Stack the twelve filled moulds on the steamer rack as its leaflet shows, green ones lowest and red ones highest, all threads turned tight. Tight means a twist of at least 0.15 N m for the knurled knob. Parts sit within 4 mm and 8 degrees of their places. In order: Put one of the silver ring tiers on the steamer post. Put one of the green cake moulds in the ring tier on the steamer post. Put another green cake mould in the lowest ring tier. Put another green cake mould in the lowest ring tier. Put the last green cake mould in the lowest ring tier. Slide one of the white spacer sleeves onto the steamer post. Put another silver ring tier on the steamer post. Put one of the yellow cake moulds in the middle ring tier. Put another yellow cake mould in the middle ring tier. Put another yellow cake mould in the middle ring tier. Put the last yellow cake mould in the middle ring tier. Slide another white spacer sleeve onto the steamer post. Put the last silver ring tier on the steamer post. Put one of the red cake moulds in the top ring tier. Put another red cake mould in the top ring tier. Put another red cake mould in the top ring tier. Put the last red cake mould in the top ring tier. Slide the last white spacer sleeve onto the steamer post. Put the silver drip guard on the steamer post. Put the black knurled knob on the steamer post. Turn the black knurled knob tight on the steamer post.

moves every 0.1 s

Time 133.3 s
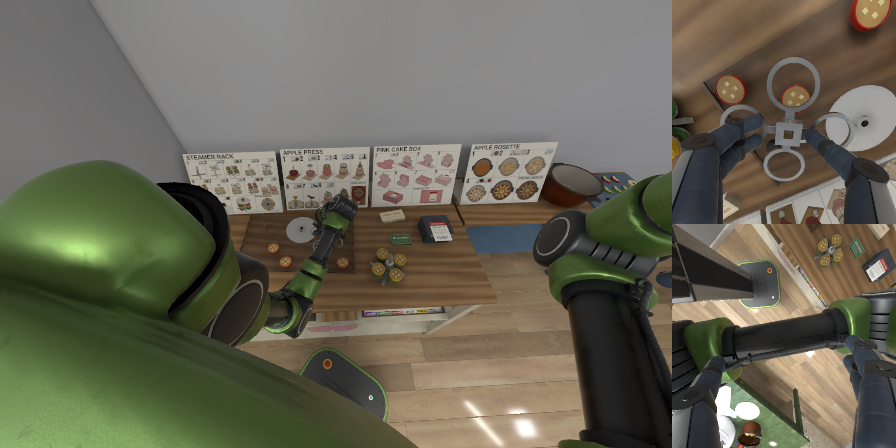C555 R574553252500600500555500583126t500425646i512574647m488574647e597578291 L494696374500600501419500559046t500532645i512469647m488469647e468657288 E533554

L571489473500519499500
L571489473500519500500
L571490473500519500500
L570490472500518499500
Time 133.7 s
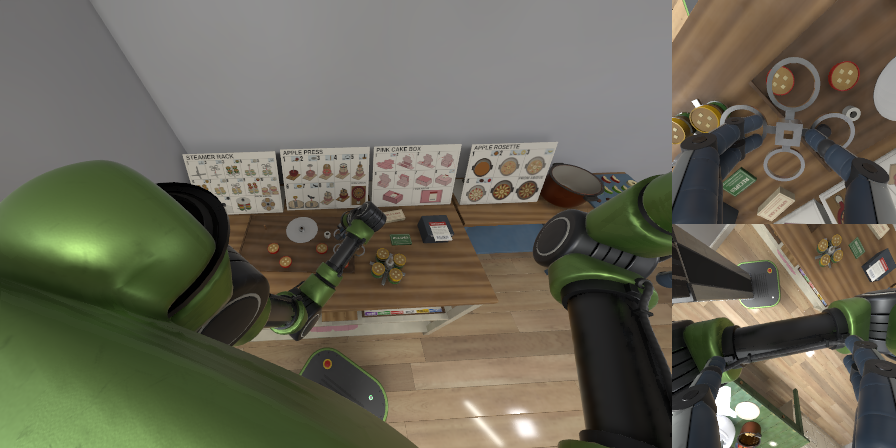C555 R574553252500600500555500583126t500425646i512574647m488574647e597578291 L514693366499600501431499573046t500532645i512469647m488469647e473656287 E533554

L570490472500518499500
L570489472500517499500
L570489472499517499500
L568490473499516499500
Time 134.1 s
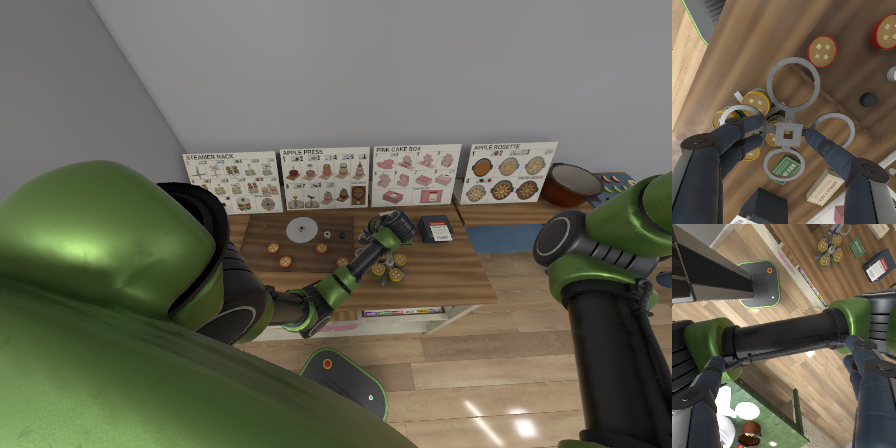C555 R574553252500600500555500583126t500425646i512574647m488574647e597578291 L537690357500600501447499585046t500532645i512469647m488469647e481655288 E533554

L563493475499514499500
L547500481500511500500
L530507487
L515508493500503499500
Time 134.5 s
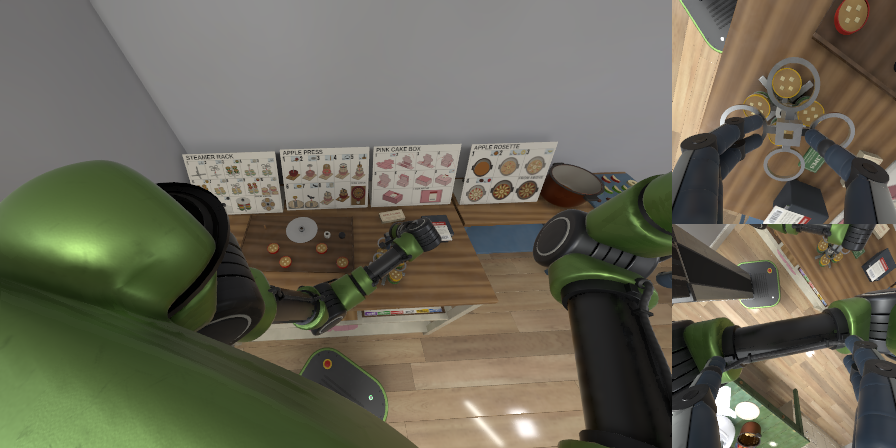C555 R574553252500600500555500583126t500425646i512574647m488574647e597578291 L554690350499600500459500591046t500532645i512469647m488469647e489652289 E533554

hold
L501501499500501499500
hold
hold
hold
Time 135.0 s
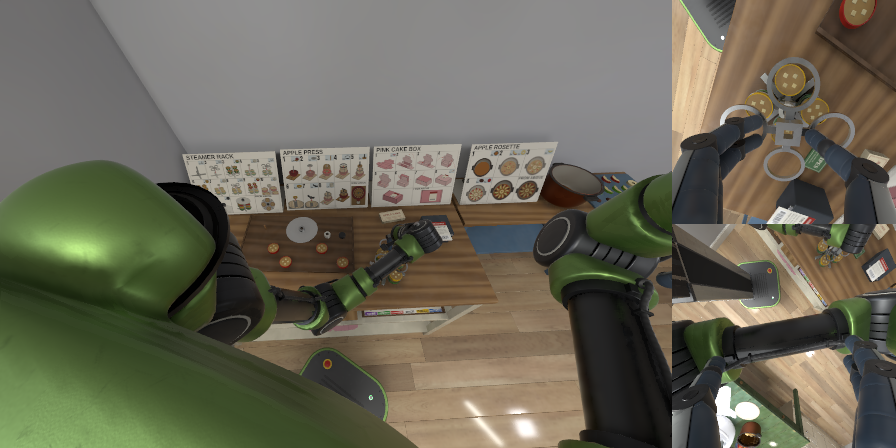C555 R574553252500600500555500583126t500425646i512574647m488574647e597578291 L556691350500600500460500592046t500532645i512469647m488469647e490652289 E533554

hold
hold
L498499500
hold
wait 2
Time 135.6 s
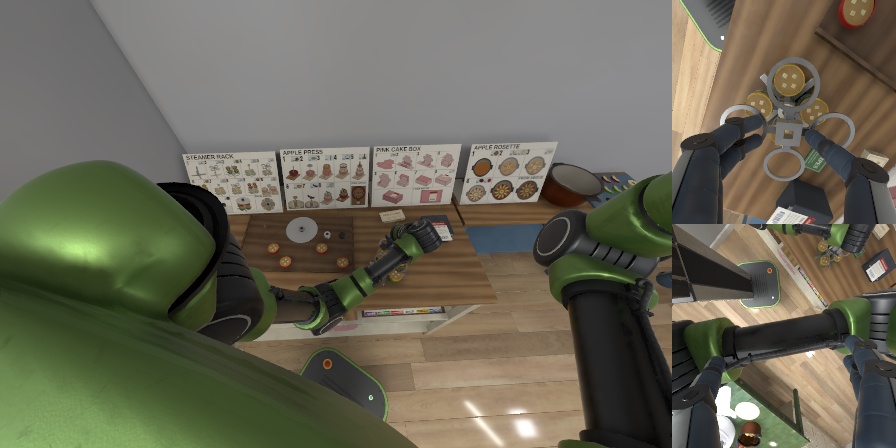C555 R574553252500600500555500583126t500425646i512574647m488574647e597578291 L555691350500600500460500592046t500532645i512469647m488469647e490652289 E533554

L499504499
L499510499
L499514499500500501500
L499516499
